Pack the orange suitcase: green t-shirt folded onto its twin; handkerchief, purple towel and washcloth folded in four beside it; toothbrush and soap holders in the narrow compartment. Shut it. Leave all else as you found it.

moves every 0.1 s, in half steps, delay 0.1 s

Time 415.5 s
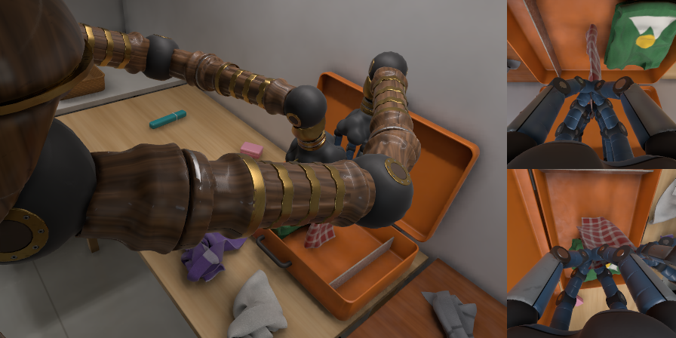C537 R574653454489599492401490511002t500491677i511499677m499512680r490500677e549588360 L554653438532591525405529515002t500509677i509499677m500488677r489501677e448595482

R484500516 L482500516
R486500514 L484500513
R492504506 L493506504
R501508496 L500510494
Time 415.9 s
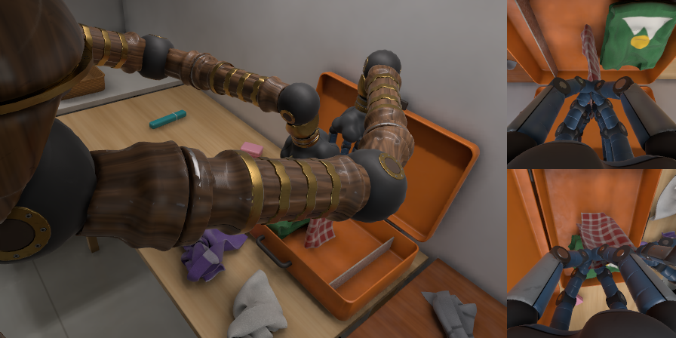C537 R571653457489599491401490511002t500491677i511499677m499512680r490500677e548588363 L551653441532591525405529515002t500509677i509499677m500488677r489501677e445596484

R511516483 L510514484
R518518476499500499500 L516518476
R517518475 L517520472
R514518477499500499500 L516520473499502499500
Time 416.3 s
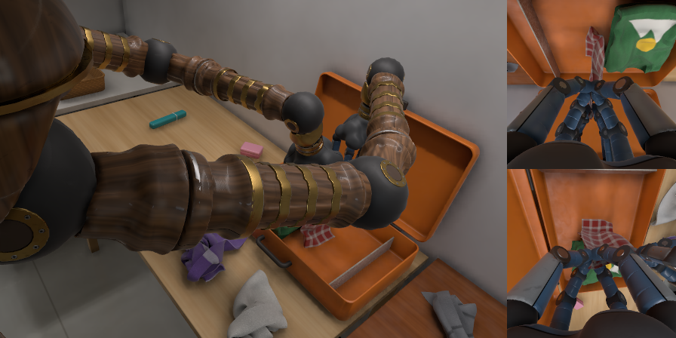C537 R574657453489599491401490511002t500491677i511499677m499512680r490500677e549590361 L554657438532591526405529515002t500509677i509499677m500488677r489501677e447598481

R514518477497500497500 L516518476497502497500e513506484
R516516479496500496500 L514518477496500496500e511506486
R516518479 L514518477
R514518480499500496500 L513520479497502497500
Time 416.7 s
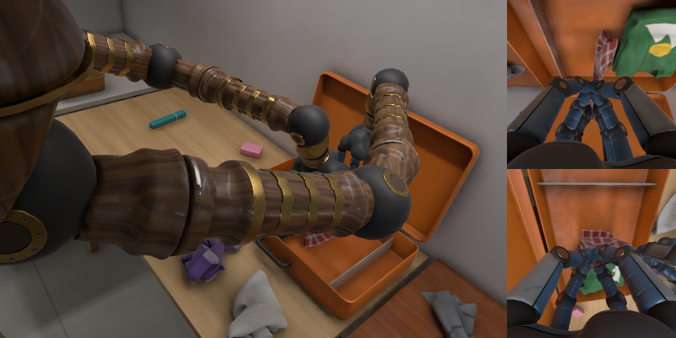C537 R578662448491599489401492511002t500491677i511499677m499512680r490500677e549592358 L558662433533591523406530514002t500509677i509499677m500488677r489501677e450599478

R514518480499500496500 L514520477497502497500
R513520479497500497500 L514520477497502497500
R513522479497500497500e500500506 L511522477497502497500
R513522482497500497500 L511524477496500496500
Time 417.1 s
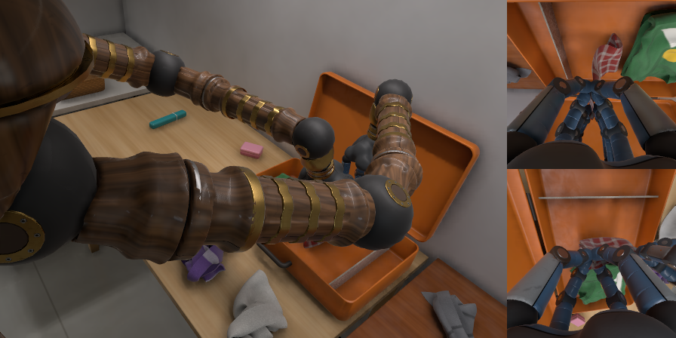C537 R582667444493599487401494512002t500491677i511499677m499512679r490500677e550594355 L562667428535591521406532515002t500509677i509499677m500488677r489501677e452602474

R513520482497500497500 L511522480
R513522482497500497500 L511522480497502497500
R513522482497500497500 L511524480497502497500
R511522483497500497500 L511524480496502496500
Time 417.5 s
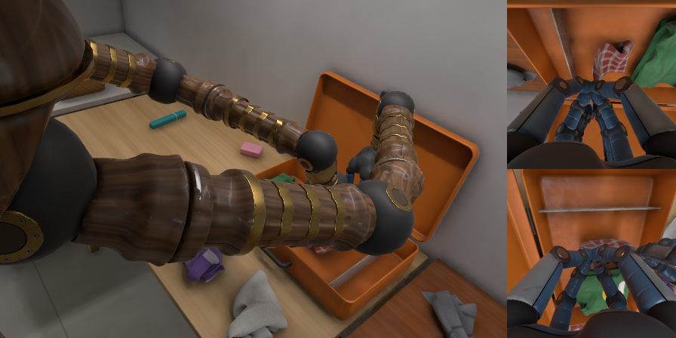C537 R585672439494599485401496512002t500491677i511499677m499512679r490500677e550595353 L566672424536591519407534515002t500509677i509499677m500488677r489501677e454605470

R511522483497498497500 L511524480
R511522483496498496500 L510524482497500497500e508506483
R510522484 L510522482497500497500
R508520486499500496500 L508522483497502497500
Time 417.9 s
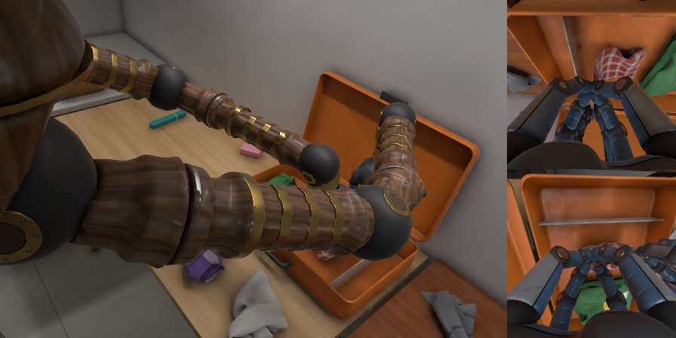C537 R589678436496598482401498511002t500491677i511499677m499512679r490500677e549597353 L569678420538591517408536514002t500509677i509499677m500488677r489501677e455607466

R507518487 L506518486497502497500
R504514490499500499500 L503516489497500497500
R503510492499500499500 L501512490497500497500
R501506496 L501508493
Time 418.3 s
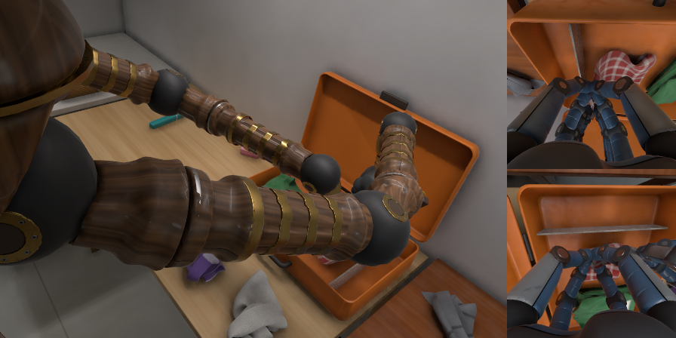C537 R591682433497598481401499511002t500491677i511499677m499512679r490500677e549598352 L571682417539591516408538514002t500509677i509499677m500488677r489501677e456609463

R500502497499500499500
hold
hold
hold
hold
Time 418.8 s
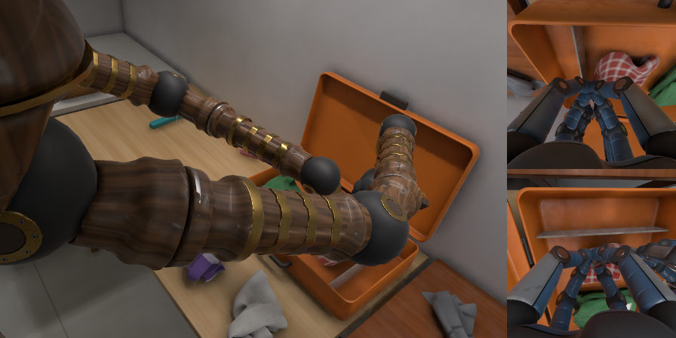C537 R591683432498598480401500511002t500491677i511499677m499512679r490500677e549599352 L571683417540590515409538514002t500509677i509499677m500488677r489501677e456610463

hold
hold
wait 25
R494490503 L494492503
R492484508 L492486506
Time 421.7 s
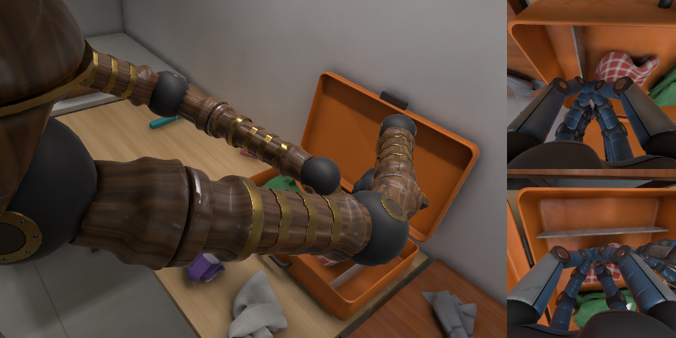C537 R591683432498598480401500511002t500491677i511499677m499512679r490500677e549599352 L571683417540590515409538514002t500509677i509499677m500488677r489501677e456610463

R487478513503500500500 L487478510501500501500
R484474516 L484474513
R484470516501500501500 L483470517501500501500
R480466520503500503500 L480466520503498503500e497482520
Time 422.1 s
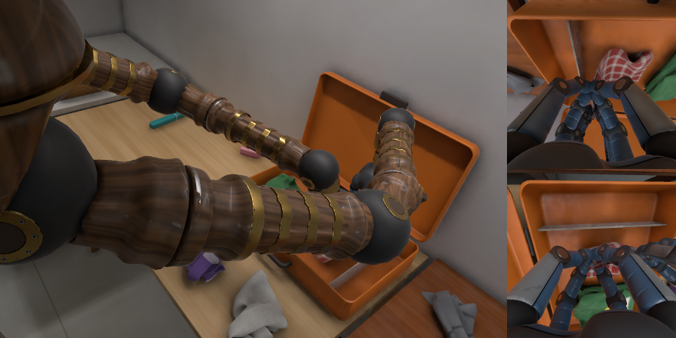C537 R589679435498598481401500511002t500491677i511499677m499512679r490500677e549598352 L569679419540590516408538514002t500509677i509499677m499488677r489501677e455609465

R477462523503500503500e501480518 L477462523503498503500e499478521
R479458524503500503500 L477460523503500503500
R477456525504500504500 L476460524504500504500
R475460525504500504500 L476460524504498504500
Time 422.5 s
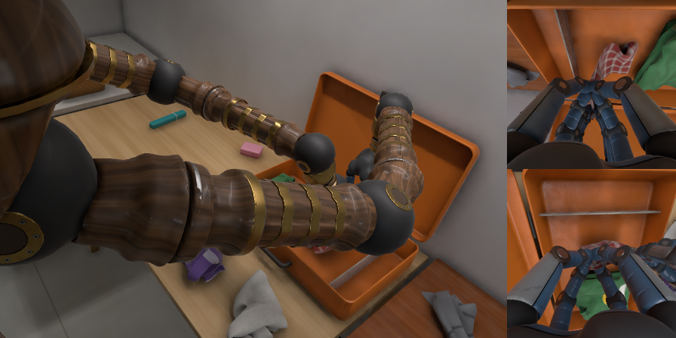C537 R585671440496599483401497511002t500491677i511499677m499512679r490500677e550594354 L565671424538591518408536515002t500509677i509499677m499488677r489501677e453605471

R477460525506500503500 L476460524506498506500
R477460525507500504500 L477460525506498506500
R476460524506502506500 L477460525506498506500
R475458525506502506500 L475462525506498506500e500472517
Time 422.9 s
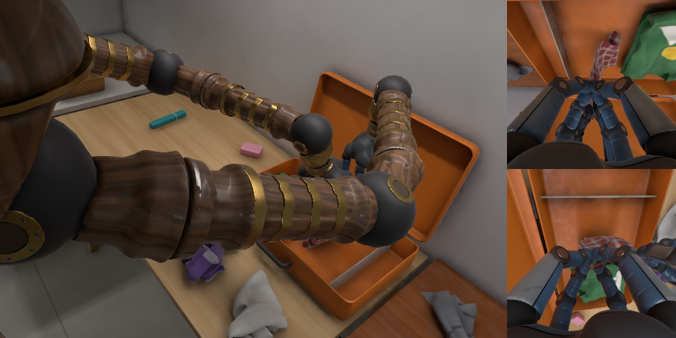C537 R581663445493599488401494511002t500491677i511499677m499512679r490500677e550592355 L561663430535591522407533515002t500509677i509499677m499488677r489501677e451601475

R475460528 L475462525504498504500
R475462528503500503500 L475462528
R475466528 L476466527
R476468527 L476468524501500501500
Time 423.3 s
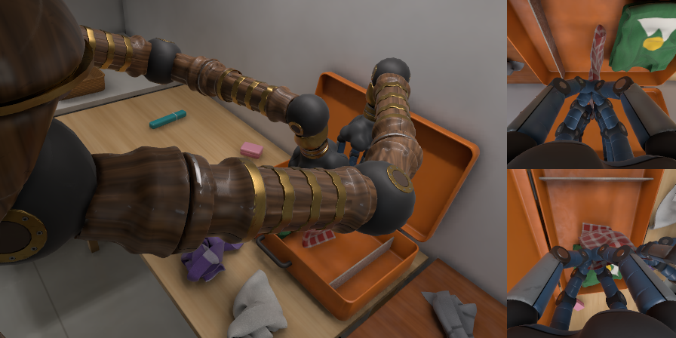C537 R576654452490599491401491512002t500491677i511499677m499512679r490500677e550589358 L556655436533591525406530515002t500509677i509499677m500488677r489501677e449596480

R479472521 L479472521
R483476517 L483478517
R486482514 L486484514
R490488510 L487488510
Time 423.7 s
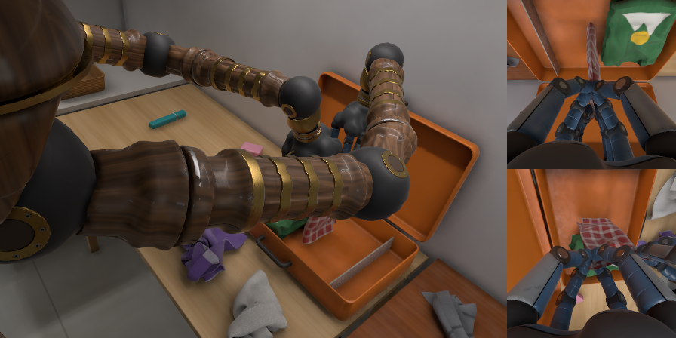C537 R571649457489599491401490512002t500491677i511499677m499512679r490500677e549586363 L552649441532591526406529515002t500509677i509499677m500488677r489501677e446595485

R493494504
R496496501
hold
hold
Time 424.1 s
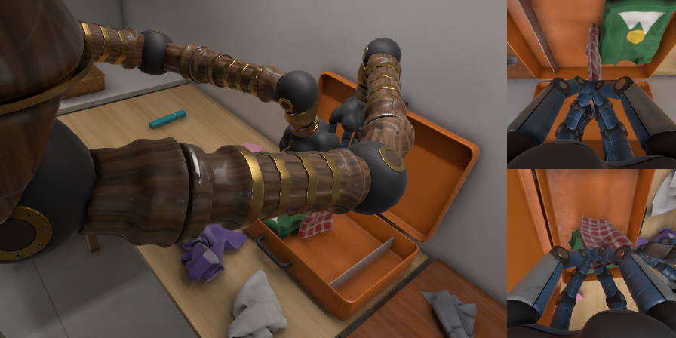C537 R570647458489599491401490512002t500491677i511499677m499512679r490500677e548586364 L550647443532591526406529515002t500509677i509499677m500488677r489501677e444594486

L496498499
hold
hold
hold
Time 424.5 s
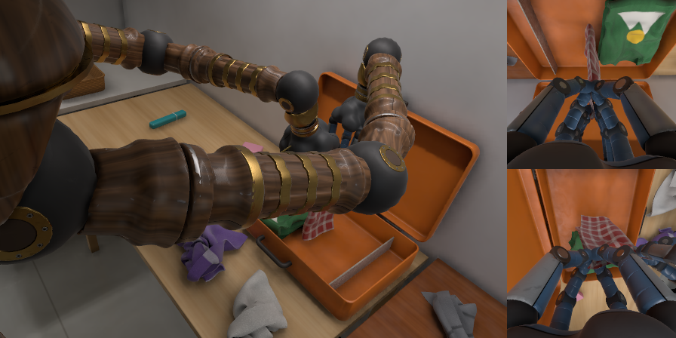C537 R570647458489599491401490512002t500491677i511499677m499512679r490500677e548586364 L550647443532591526406529515002t500509677i509499677m499488677r489501677e444594486

hold
hold
hold
hold
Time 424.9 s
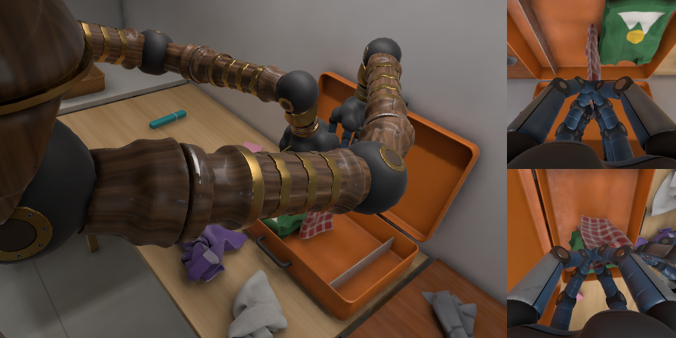C537 R570647458489599491401490512002t500491677i511499677m499512679r490500677e548586364 L550647443532591526406529515002t500509677i509499677m499488677r489501677e444594486

hold
R503498492 L503498492
R508498486e504492496 L508498486
R514498477 L514498477e523494483
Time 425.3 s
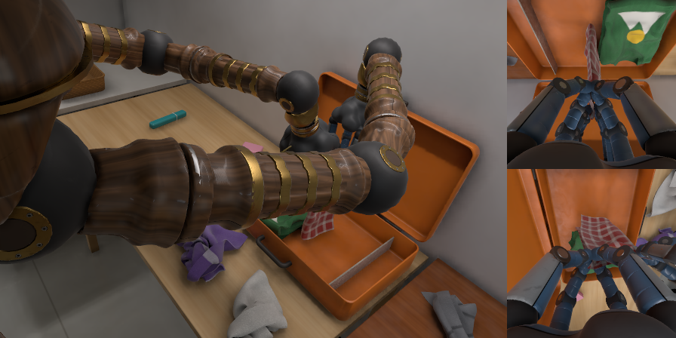C537 R571647458489599491401490512002t500491677i511499677m499512679r490500677e548586364 L551647442532591526406529515002t500509677i509499677m500488677r489501677e445594485

R521498470 L518498470e527492479
R525500466 L523500466e531494475
R527500465 L525500463e532496470
R527500465 L527500465e532498467
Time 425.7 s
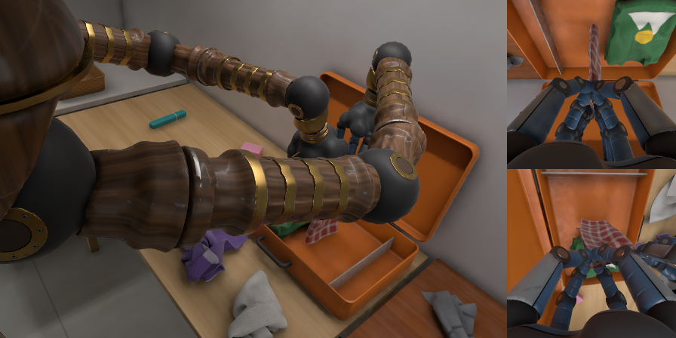C537 R575647452489599491401490512002t500491677i511499677m499512679r490500677e551586359 L555648436532591526405529515002t500509677i509499677m499488677r489501677e450593481

R527500465 L525500466e531496469
R524504465 L524502465
R524504465 L524502465
R523506469 L521506467
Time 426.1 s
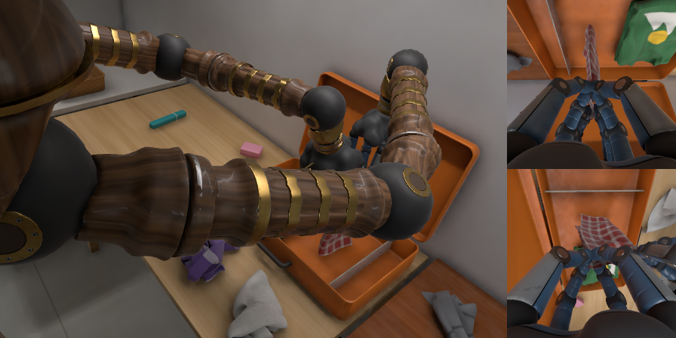C537 R581648444489599491401490512002t500491677i511499677m499512679r490500677e553587352 L562648429532591526405528515002t500509677i509499677m500488677r489501677e457592474

R518510473 L518510473
R513510482 L513510479
R507506487 L506508486
R501502493 L501502493
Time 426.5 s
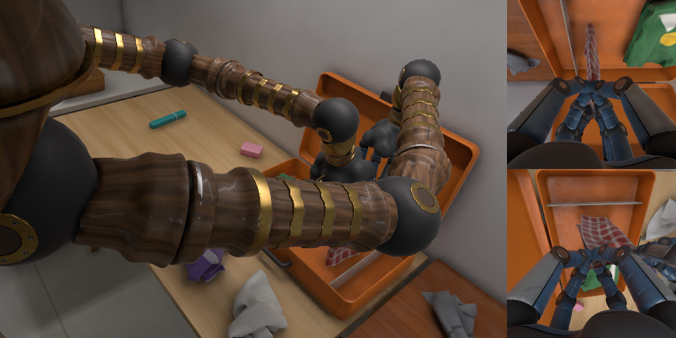C537 R586650438489599491401490512002t500491677i511499677m499512679r490500677e555588348 L566651423532591526405528515002t500509677i509499677m500488677r489501677e462592468

hold
hold
hold
hold
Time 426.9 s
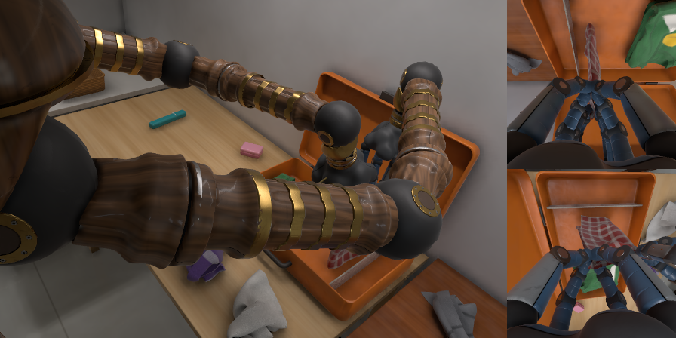C537 R587651438489599491401490512002t500491677i511499677m499512679r490500677e555588347 L567651422532591526405529515002t500509677i509499677m500488677r489501677e462593467

hold
R497500500 L496502501
R496504501 L494506503
R494508506 L493508504
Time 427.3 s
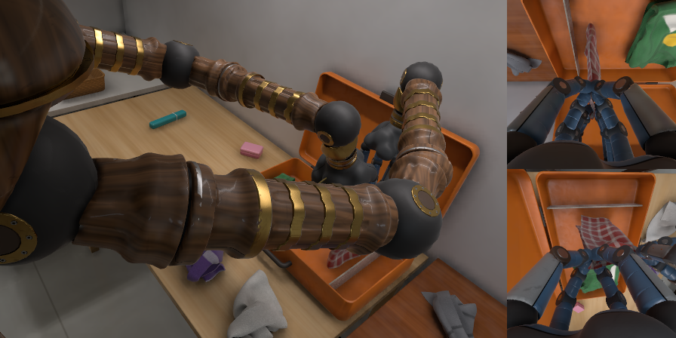C537 R587651438489599491401490512002t500491677i511499677m499512679r490500677e555589347 L567651422532591526405529515002t500509677i509499677m500488677r489501677e462593467

R493510507 L492510506
R490510507 L490510507
R487508510 L487508510e494498508
R484506516 L484506513e490500513
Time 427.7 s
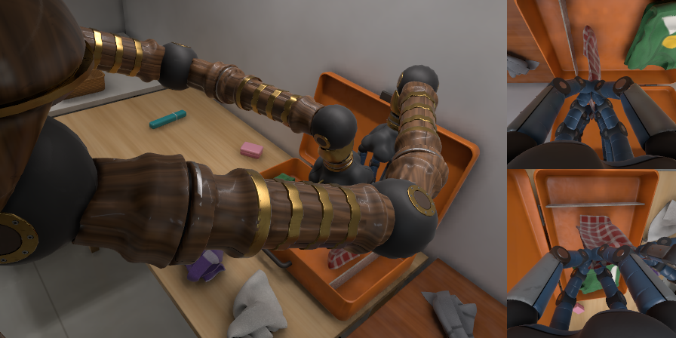C537 R586654439489599491401490512002t500491677i511499677m499512679r490500677e554590348 L566654423532591526405529515002t500509677i509499677m500488677r489501677e461594468

R482506518 L480504517
R480506520 L479506518
R482504518 L482506518
R484506516 L483508517
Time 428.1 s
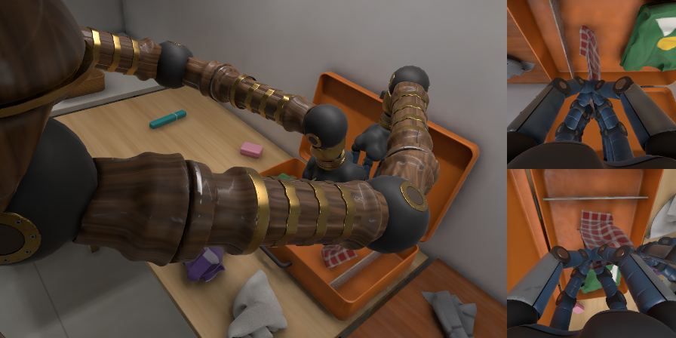C537 R583656443489599491401490512002t500491677i511499677m499512679r490500677e552590351 L563656427532591526406529515002t500509677i509499677m500488677r489501677e457595472

R484508516 L483508514
R484510516 L484510516
R484510516 L484510516
R486510514 L484510513
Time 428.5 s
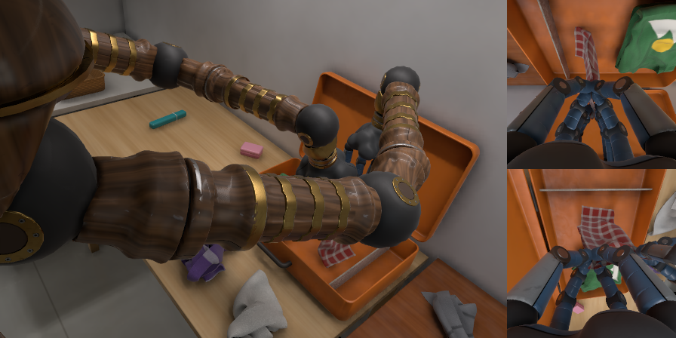C537 R580658446489599491401490512002t500491677i511499677m499512679r490500677e551591354 L560658431532591526406529515002t500509677i509499677m500488677r489501677e454597475

R487510513 L486512511
R489510511 L489512511
R490508510 L489508508
R492506506 L492506506
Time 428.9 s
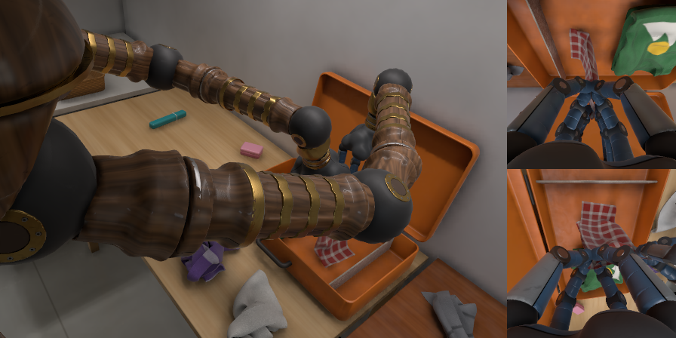C537 R577661449489599491401490512002t500491677i511499677m499512679r490500677e549592357 L558661434532591526406529515002t500509677i509499677m500488677r489501677e451599477

R493504504 L493504504
hold
hold
hold
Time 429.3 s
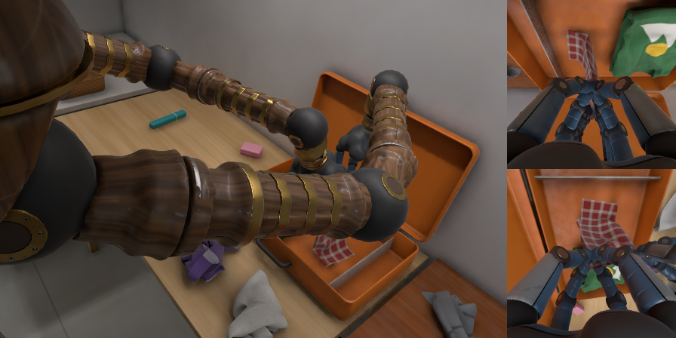C537 R577662450489599491401490512002t500491677i511499677m499512679r490500677e549593358 L557662435532591526406529515002t500509677i509499677m500488677r489501677e450600478

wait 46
R494500503 L494500503e500494503
R492502506 L492502506
R490504510 L489504508
R489506511 L486506511
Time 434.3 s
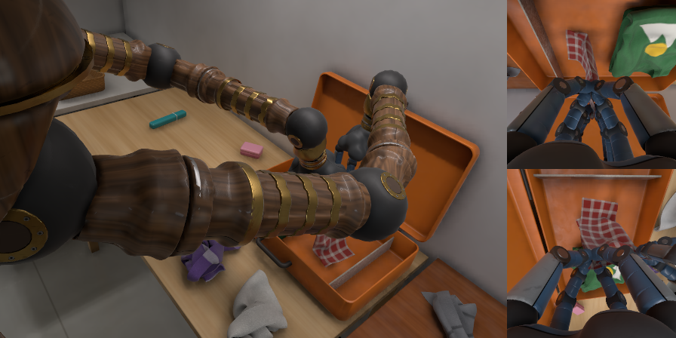C537 R576662451489599491401490512002t500491677i511499677m499512679r490500677e548593358 L556663435532591526406529515002t500509677i509499677m500488677r489501677e449599478

R486508514 L484508513
R484510516e490494524 L483510514
R483512517 L483514517
R483512517 L483516517
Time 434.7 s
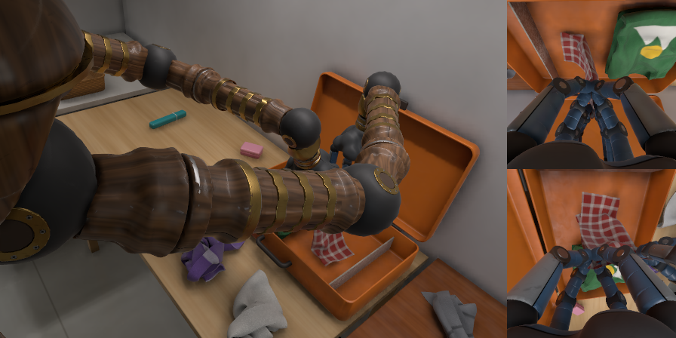C537 R573665454489599491401490512002t500491677i511499677m499512679r490500677e547593361 L554665438532591526406529515002t500509677i509499677m500488677r489501677e446601481

R483516517 L483516517
R484516516503500500500 L483516517501498501500
R484518516 L483518514503498503500
R486518514504500501500 L486518514
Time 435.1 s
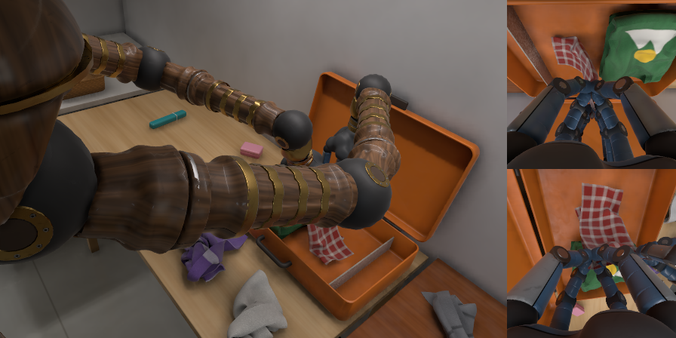C537 R570669458489599491401490512002t500491677i511499677m499512679r490500677e545594365 L550669443532591526405529515002t500509677i509499677m500488677r489501677e442604483

R487518513 L486520514503500503500
R487520513504500501500 L486520511e496502501
R486522511 L487522510501500501500e496502501
R489522508501500501500 L487522510503498503500
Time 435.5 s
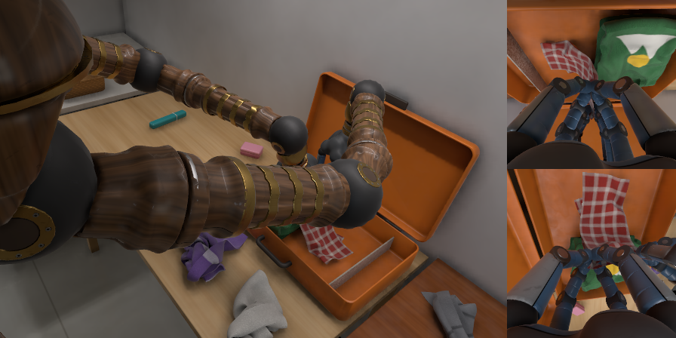C537 R568674462487599494401488511002t500491677i511499677m499512679r490500677e542596367 L548674446530591528405527515002t500509677i509499677m500488677r489501677e440605483

R492520508503500503500 L489520508
R493518507 L490520507501500501500
R492518506503500500500 L492520506501500501500
R493516504 L493516504501500501500
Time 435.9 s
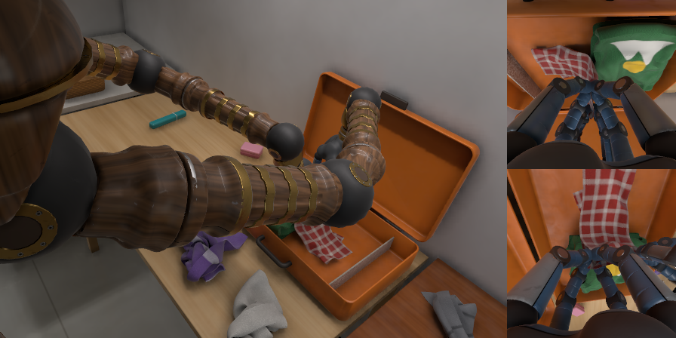C537 R566679464485599495402486511002t500491677i511499677m499512679r490500677e540598369 L546679448528591530404525515002t500509677i509499677m500488677r489501677e438607483

R496510501 L494510503
R496506501 L496506501
L497502500
R499500499501500501500
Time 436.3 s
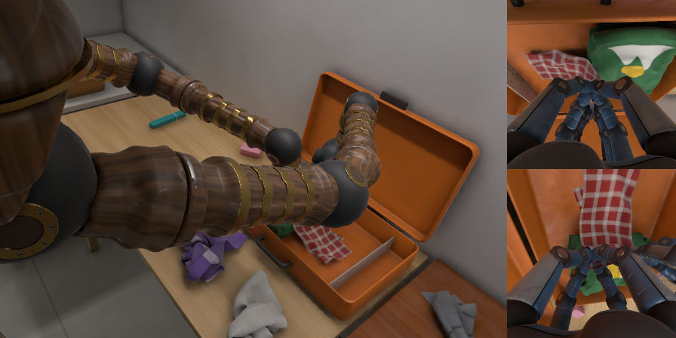C537 R565682465485599496402486511002t500491677i511499677m499512679r490500677e539599370 L545682449528591530404524515002t500509677i509499677m499488677r489501677e438608483

R499498499
L497498497501500501500
hold
hold
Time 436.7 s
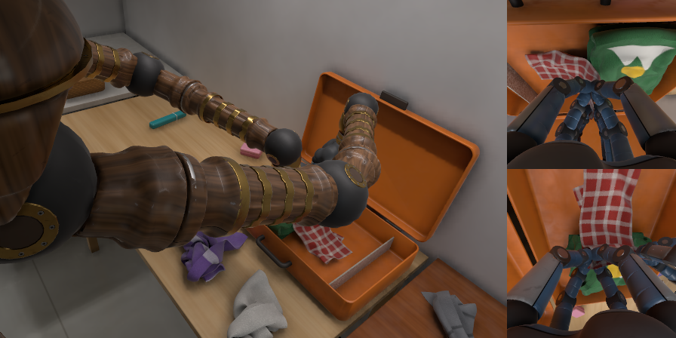C537 R565682465485599496402485511002t500491677i511499677m499512679r490500677e539599370 L545682449527591531404524515002t500509677i509499677m499488677r489501677e438608483

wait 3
L497498500
R494500503 L494500503
R490502507 L490502507
R487502513 L487502513
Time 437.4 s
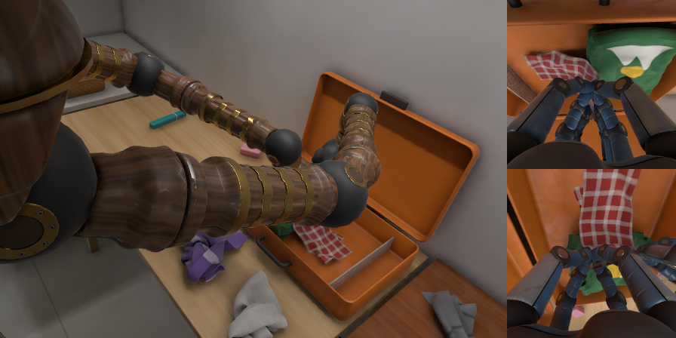C537 R565682465485599496402485511002t500491677i511499677m499512679r490500677e538600370 L545683450527591531404524515002t500509677i509499677m499488677r489501677e438608483

R486502514 L486502514
R486502511 L486502511
R490502507 L489502508
R493500504 L493502504
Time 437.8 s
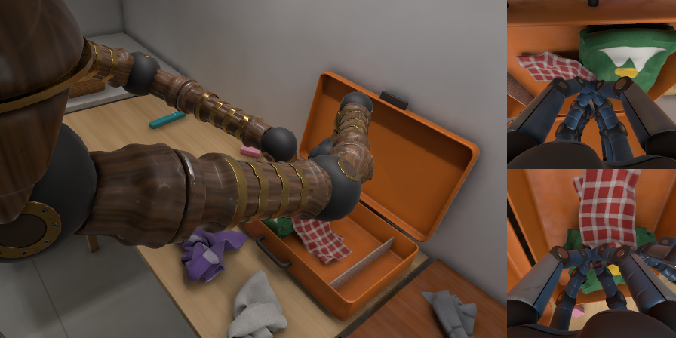C537 R562683468485599496402485511002t500491677i511499677m499512679r490500677e536599373 L542683453527591531404524515002t500509677i509499677m499488677r489501677e434609485

hold
hold
hold
R501498493 L500498494e510494499
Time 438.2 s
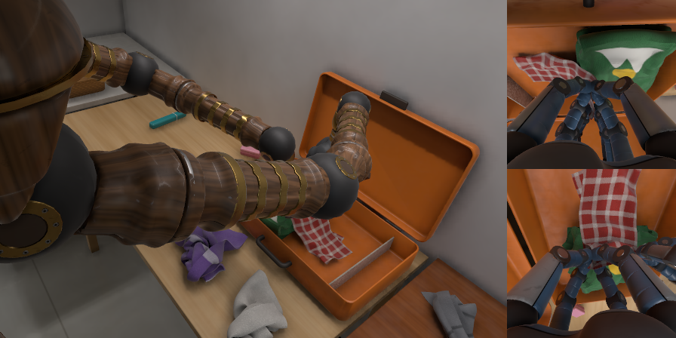C537 R562684469485599496402485511002t500491677i511499677m499512679r490500677e536599374 L542684453527591531404524515002t500509677i509499677m499488677r489501677e434609485

R504498490 L504498490
R507498487 L508498486
R510498484 L510500484
R513502482503502500500 L510502482503498500500
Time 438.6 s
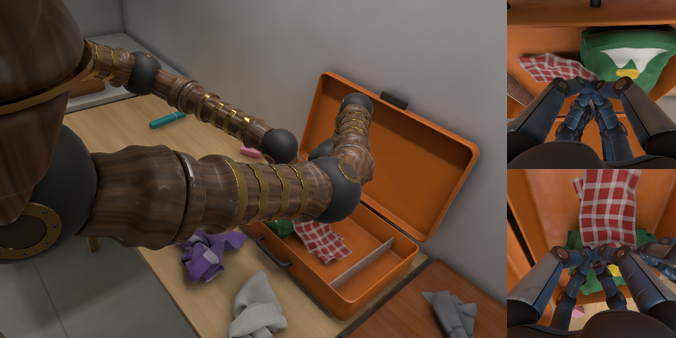C537 R563684467485599496402485511002t500491677i511499677m499512679r490500677e537600373 L543684451527591531404524515002t500509677i509499677m499488677r489501677e436608485

R513502479504502501500 L511502480
R511502480503500503500e506498492 L513504479503500503500
R513504482503500503500e506496494 L513506482504500504500
R511506483506500503500 L511506483506498503500
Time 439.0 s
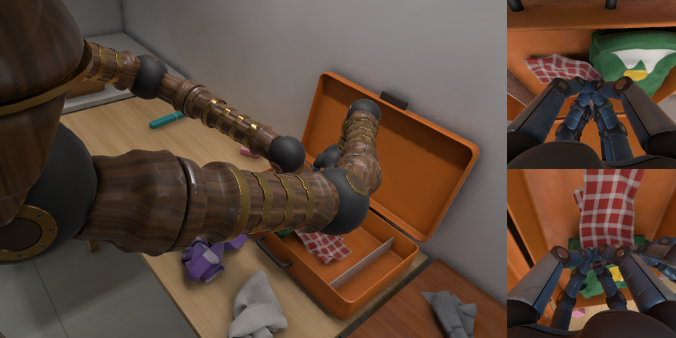C537 R566685463483599499402484511002t500491677i511499677m499512679r490500677e539601368 L546685447526591533404522515002t500509677i509499677m499488677r489501677e440608481

R510508484507500504500 L508506483506498503500
R507506487506500506500 L507504487504498504500
R504504490 L504504490504500504500
R503500494501500501500
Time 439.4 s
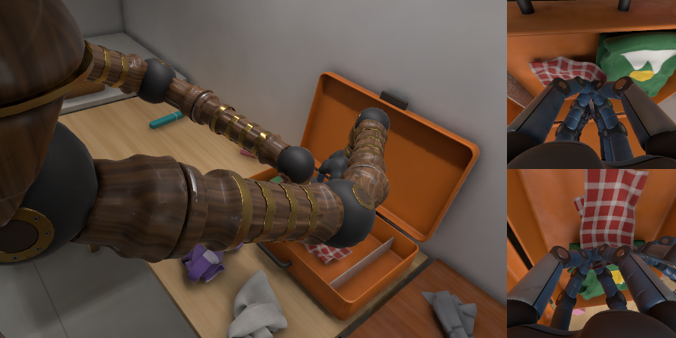C537 R568687461480598503403480511002t500491677i511499677m499512679r490500677e541603363 L549687445522590537403518514002t500509677i509499677m499488677r489501677e446608476

R499498499
hold
hold
R500498497 L500498497
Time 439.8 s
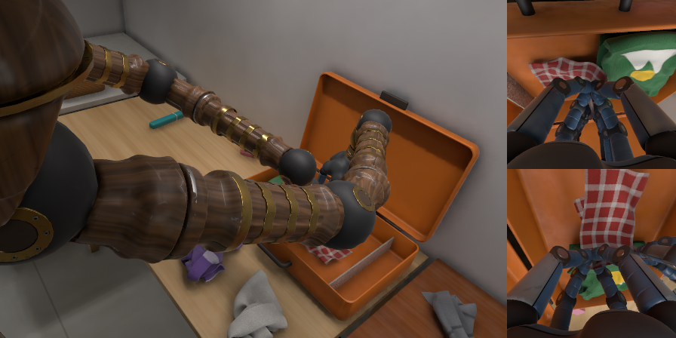C537 R569687460479598503403479511002t500491677i511499677m499512679r490500677e541604363 L549687445522590537403518515002t500509677i509499677m499488677r489501677e447608475

R504498493501500501500 L503500492501498501500
R507500487504500504500 L507500487503498503500
R510500484504502504500 L508500486506500503500
R511502483506502506500 L510502482507500504500
